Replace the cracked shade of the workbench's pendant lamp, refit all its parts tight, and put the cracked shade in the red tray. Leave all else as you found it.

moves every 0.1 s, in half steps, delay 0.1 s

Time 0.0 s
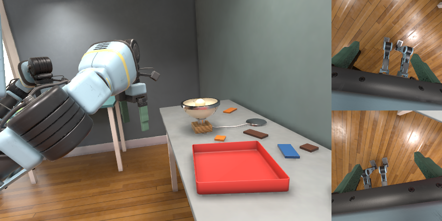C515 R474549402500600499560499420110e454521331 L374550466501600500561500421110e315524509

hold
R500496500 L500496500e506504502
R498486499e508506503 L498488499e517512508
R498476499e510506507 L498476499e524510508
R501468498e507494508 L500466500e524500505
R501456498e503482510 L500458500e520488500
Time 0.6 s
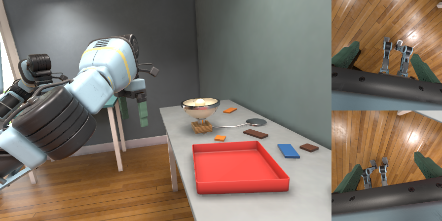C515 R473545401500600500560500420110e455521332 L373546466501600500561500421110e318525510

R500446500501500498500e500476513 L500450500501500498500e512474497
R498450499e497472510 L500450500e505464494
R498464499e496472505 L500462500e499464494
R500470500e498470503 L500470500e498468496
R502466501e496464502 L500466500e498464496
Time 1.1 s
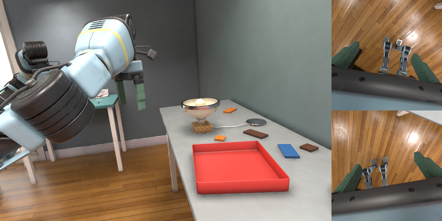C515 R473532401501600500561500420110e455513335 L373533466502600501561500421110e320517509

R500458500e493458502 L500458500e496458495
R500460500e493460502 L500460500e496460495
R500464500e496464502 L498464499e496462495
R500462500e494460501 L500462500e496460495
R500460500e494460501 L500462500e496460495
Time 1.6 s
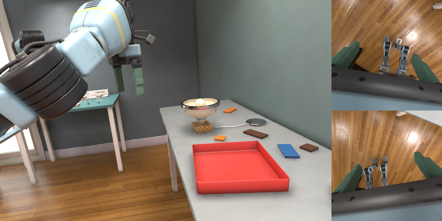C515 R473522401501600500560500420110e454504335 L373523466502600501561500420110e320508507

R500460500e494460501 L500460500e496460495
R500456500e493458502 L500456500e496458495
R500458500e493458502 L500458500e496458495
R500460500e494458501 L500460500e495458494
R500458500e492456501 L500458500e495456494
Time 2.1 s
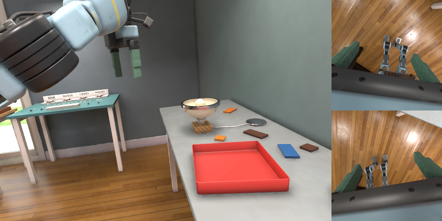C515 R473509401501600500561500420110e451490336 L373511466502600501561500420110e318494506

R500460500e492458501 L500460500e495458494
R500466500e493462502 L500464500e495462494
R502472501e493466502 L502472501e494464495
R502484501e494474501 L502484501e494472498
R503498502499500502500e498486503 L503496502499500502500
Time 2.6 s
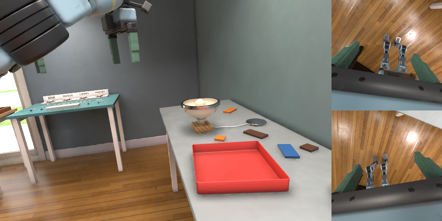C515 R473501401501600500561500420110e449480336 L373502466502600501561500421110e317484504

R502506501e500500503
hold
hold
hold
L498498499
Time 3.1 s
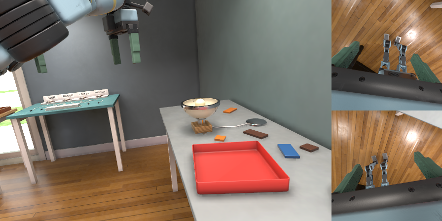C515 R474502402500600499561500420110e450481336 L374502466501600500561500420110e317484504

B503501499
B508502497
B515504494
B522507492
B529509489
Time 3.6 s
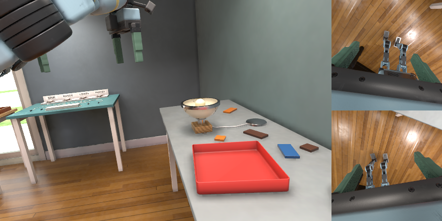C515 R477501404500600500559500419110e453481339 L379502470501600500559500419110e323484509

B535510487
B541511484
B546513483
B552515481
B556516479
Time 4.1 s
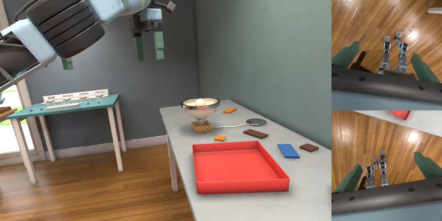C515 R494501413500600500554500416110e465481350 L399502486501600500554500416110e346484528

B560516477
B562517476
B565518475
B567518475
B568518475
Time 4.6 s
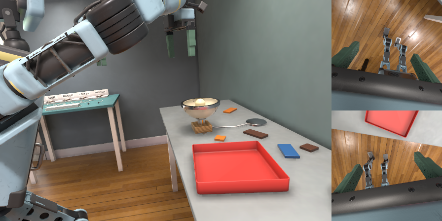C515 R517501425500600500547500412110e481481362 L429502504501600500547500412110e375484549

B569519474
B569519473
B568519474
B567518475
B565518476
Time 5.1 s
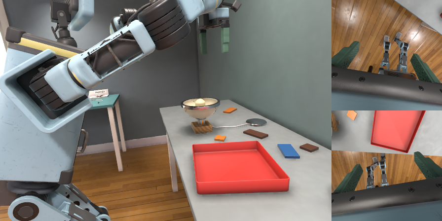C515 R549501437500600499537500407110e509481380 L470502526501600500537500407110e426484577

R501500498 B561517477
B557516478
B553515480
B549514482
B544512483
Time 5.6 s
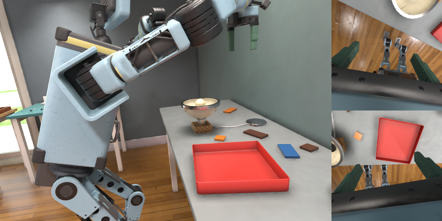C515 R574501443500600499530500405110e529480390 L503502538501600500530500405110e462484594

B538510485
B532509488
B526508491
B519506493
B512504495
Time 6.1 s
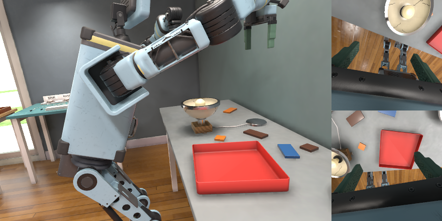C515 R588501446500600499526500403110e540480395 L520502544501600500526500403110e482484601

B505501498
hold
hold
hold
hold
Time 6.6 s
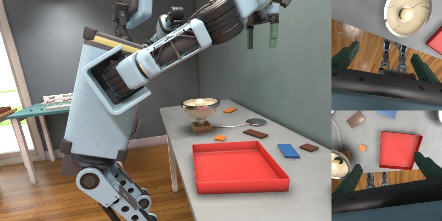C515 R588501446500600500525500403110e541480395 L521502544501600500525500403110e484484601

hold
hold
hold
L502518501500494500460e491498506
L503542502500488500460e482496511
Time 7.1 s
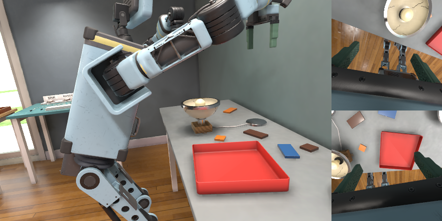C515 R589501446500600500525500403110e541481395 L522504544501600500527500404105e483484602

L505564504500480500460e475492514
L506580505500474500460e470492517
L508592506500472500460e482512517
L509596504500470500500e496530515
L509596504500470500500e502538514
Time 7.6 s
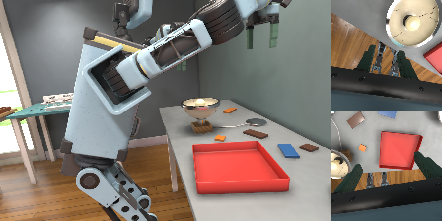C515 R589501446500600500525500403110e541481395 L524526545501600500549500413036e478486606

L508596506500470500500e502540514
L508592506500472500500e502534511
Re503504502 L508584503500474500500e507542508
L506562502500480500500
L504540501500486500500
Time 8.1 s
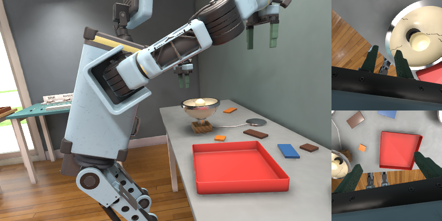C515 R589501446500600499525499403110e541481395 L526548547500600500568500427036e479495608

L502522501
hold
hold
hold
L500520500498500499497
L502542501
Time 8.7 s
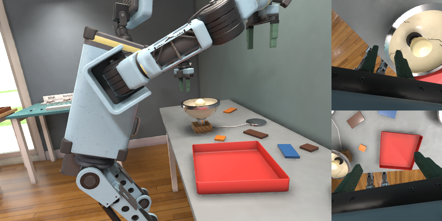C515 R589501446500600499525500403110e541481395 L527552547500600500571500430036e480499609

L502554501
L502554501
L500546500
L500534500
L500520500
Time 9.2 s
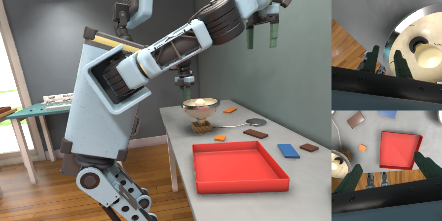C515 R589501446500600499525500403110e541481395 L527565547501600500571499430033e481505609

hold
hold
hold
L500500500500500500476
hold
hold
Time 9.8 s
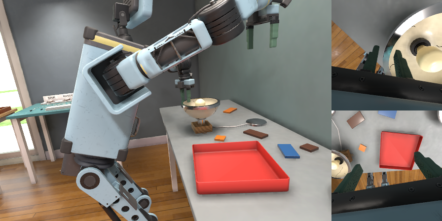C515 R589501446500600499525500403110e541481395 L527567547501600500571499430027e481506609

hold
hold
L500500500500500500496
L500494500502500504500
L501484498507500508500
L503472500510500510500
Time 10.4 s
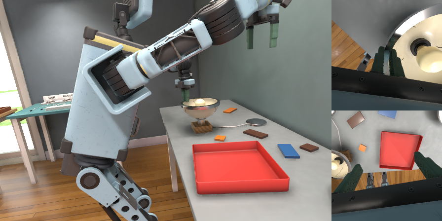C515 R589501446500600499525500403110e541481395 L527567547498600501571502430013e482505608

L504460498512500511500
L504454495513502510500e525464476
L504444495510500510500
L504444495505500506500
L504456498
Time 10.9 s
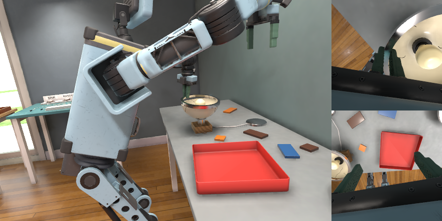C515 R589501446500600499525500403110e541481395 L528557546488599512570517431013e489498602

L499462502495500494500
L496478505487500488500
L498484503483500482500
L498486503485500486500
L499486502492500491500
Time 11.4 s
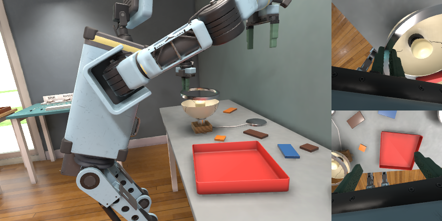C515 R589501446500600499525500403110e541481395 L527549547498600503571504430013e481497607

hold
L501498498498500499500
hold
hold
L493502520
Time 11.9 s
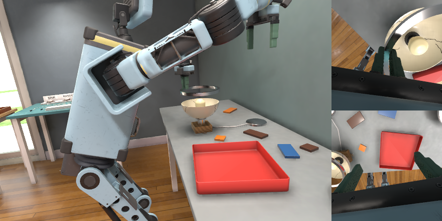C515 R589501446500600499525500403110e541481395 L527548547500600500571500430013e480497608

L486504542
L478506566
L472506584e424510538
L469506594
L468506596
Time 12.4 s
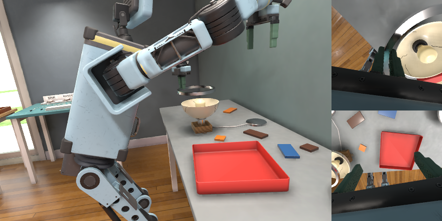C515 R589501446500600500525500403110e541481395 L522549563500600500571499430013e463500617

L467508598
L470506597
L470506597
L470508597
L472514591
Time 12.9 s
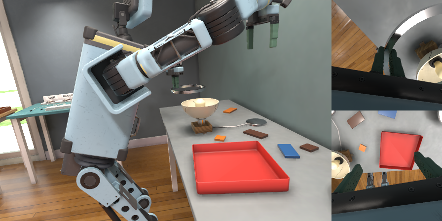C515 R589501446500600500525500403110e541481395 L513551590500600500571499430013e441507622

L475522581
L479534569
L481546556
L486560542
L491574528
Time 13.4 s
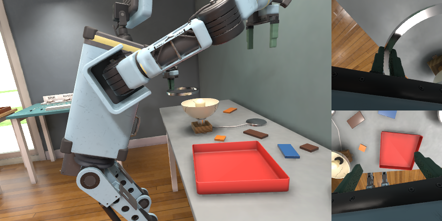C515 R589501446500600500525500403110e541481395 L507561609500600500571500430013e431511622

L494586515
L496594505
L499600502
L500600500
L498592499e522510501
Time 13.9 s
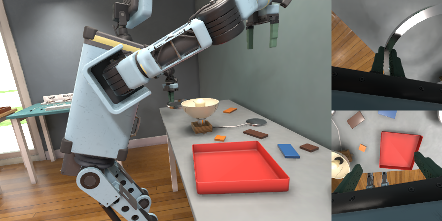C515 R589501446500600500525500403110e541481395 L506583613500600500571500430013e431514622

L500578497
L500554500
L500536500
L500526500
L498520499
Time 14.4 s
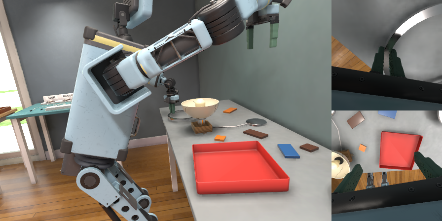C515 R589501446500600499525500403110e541481395 L506602613500600500571500430013e436517622

L500510500
hold
hold
L500506500
L500508500
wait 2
L500510500500500500516
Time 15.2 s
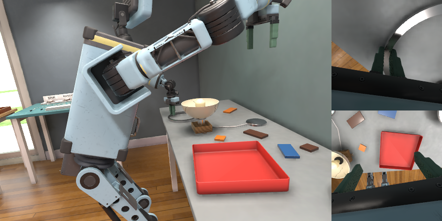C515 R589501446500600500525500403110e541481395 L506605613500600500571500430013e437517622

hold
L500506500
hold
L500494500
L500476500
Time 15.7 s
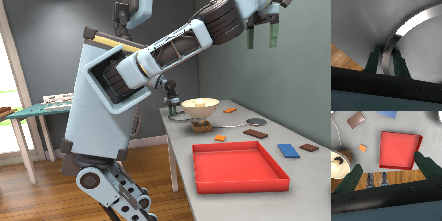C515 R589501446500600500525500403110e541481395 L506606613500600500571500430029e437517622

L500452500500502500540
L502424501500512500540
L502404501500522500540
L500394500500530500532
L500392500500534500500
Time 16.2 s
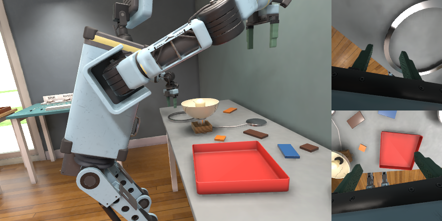C515 R589501446500600500525500403110e541481395 L506584613501600500560500420072e431514622

L504396495499534502500
L508404486499536502500
L515418474500536500500
L519432462500534500500e530482503
L527446448499534502500e542478501
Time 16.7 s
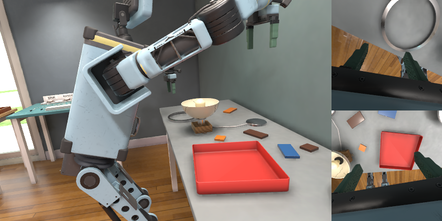C515 R589501446500600499525500403110e541481395 L508561608501600500533500406075e431511622

L532458434500536500500e550478500
L538476419500536500500
L544486408500534500500
L546492402500534500500
L546494402499536502500
